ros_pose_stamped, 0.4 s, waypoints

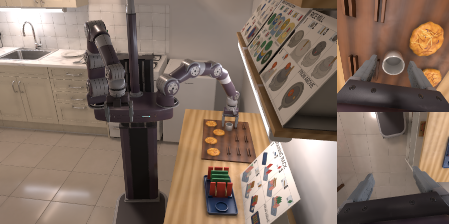R 346 -37 389, 0 0 -100, 0 100 0, 94. L -165 620 48, 0 0 -100, -18 -98 0, 76. Base. Camera 1459 144 998, -89 3 -46, 4 100 0
right_pose: {position: {x: 0.3463, y: -0.0374, z: 0.3890}, orientation: {x: 0.000, y: -1.000, z: 0.001, w: 0.000}}
right_gripper: {position: 0.0940}
left_pose: {position: {x: -0.1653, y: 0.6203, z: 0.0477}, orientation: {x: -0.996, y: 0.090, z: 0.002, w: 0.000}}
left_gripper: {position: 0.0757}
base: {forward: 0.0000, left: 0.0000, turn_left: 0.000}

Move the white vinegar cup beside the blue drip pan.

right_pose: {position: {x: 0.3461, y: -0.0375, z: 0.3891}, orientation: {x: 0.000, y: -1.000, z: 0.000, w: 0.001}}
left_pose: {position: {x: -0.1651, y: 0.6210, z: 0.0403}, orientation: {x: -0.996, y: 0.090, z: -0.001, w: 0.000}}
base: {forward: -0.0001, left: 0.0001, turn_left: 0.000}
